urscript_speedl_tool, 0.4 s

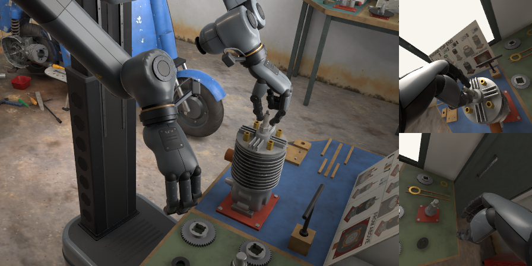R 6 493 542, -1 100 1, 48 1 -88, 28, tips 17 24 124, 26 69 125, 6 69 125, -15 69 121. L 202 476 812, -1 100 0, -96 -1 27, 5, tips 17 -31 123, 25 -61 125, 6 -44 75, -13 -40 66. Base. Camera 755, 5 55 83, 100 -9 0

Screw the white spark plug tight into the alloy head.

speedl(in_tool([0.000, 0.000, 0.000, 0.00, 0.00, 0.00]), a=5) # right
rq_move(181) # right
set_thumb([0.000, 0.000, 0.000]) # right
set_index([0.000, 0.000, 0.000]) # right
set_middle([0.000, 0.000, 0.000]) # right
set_ring([0.000, 0.000, 0.000]) # right
speedl(in_tool([0.000, 0.001, 0.000, 0.00, 0.00, -0.04]), a=5) # left
rq_move(248) # left
set_thumb([0.000, 0.004, 0.000]) # left
set_index([-0.001, 0.012, 0.000]) # left
set_middle([0.000, 0.000, 0.000]) # left
set_ring([0.000, 0.000, 0.000]) # left
set_base([0.000, 0.000, 0.000])
